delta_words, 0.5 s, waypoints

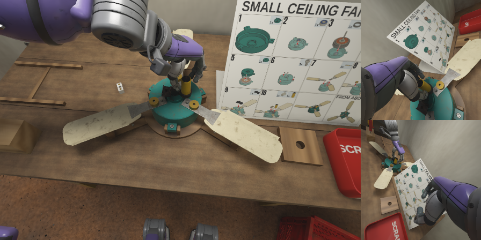R 440 146 163, 1 100 0, -60 0 80, 16, tips 17 25 106, 17 69 108, 6 44 74, -10 40 66. L 14 330 290, 2 100 0, -77 1 -64, 35, tips 14 -22 124, 24 -71 125, 6 -72 125, -10 -42 61. Base. Head 6 61. Camera 470, 0 88 48, 100 0 0

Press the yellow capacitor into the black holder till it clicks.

R right 0 open 1t500500500i500500500m500500500r500500500 L right 4 up 22 tipaway 1 tipleft 4 open 1t500500500i500500500m500500500r500502505 B500500500 E500500
